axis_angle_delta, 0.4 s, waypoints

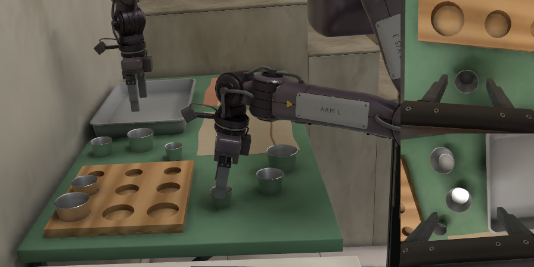R 560 -239 132, 0 0 -100, 0 -100 0, 110. L 339 115 50, 22 0 -97, 1 -100 0, 72. Base. Camera 272 1133 556, 9 -93 -36, -99 -7 -8

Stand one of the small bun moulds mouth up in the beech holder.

right position: 0.0 0.0 0.0; rotation: -0.21 -0.98 0.05 0.1
left position: 0.0 0.0 -1.7; rotation: -0.45 -0.39 -0.80 0.1
base: 0.0 0.0 0.0
